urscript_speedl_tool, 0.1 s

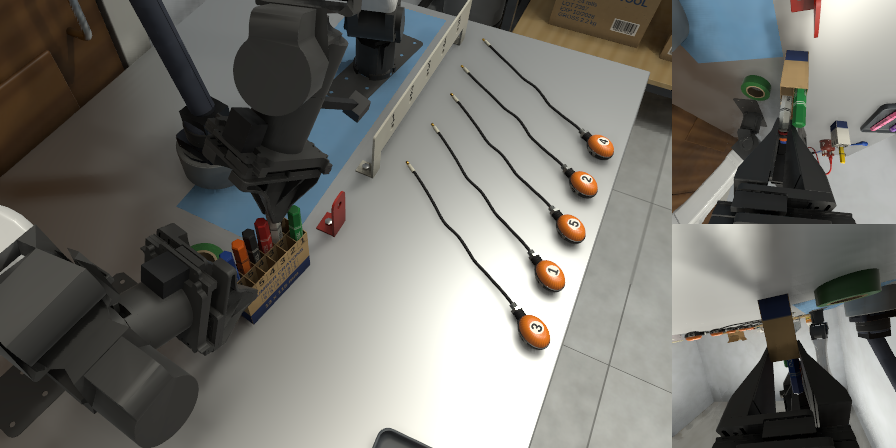R -117 508 277, 57 38 73, -79 -1 62, 34. L -74 454 342, -41 84 -36, 67 1 -74, 13. Camera 571, -2 82 58, 100 2 0

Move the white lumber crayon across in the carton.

speedl(in_tool([0.000, 0.000, 0.000, 0.00, 0.00, 0.00]), a=5) # right
rq_move(143) # right
speedl(in_tool([0.002, 0.006, 0.009, 0.02, -0.05, 0.01]), a=5) # left
rq_move(159) # left
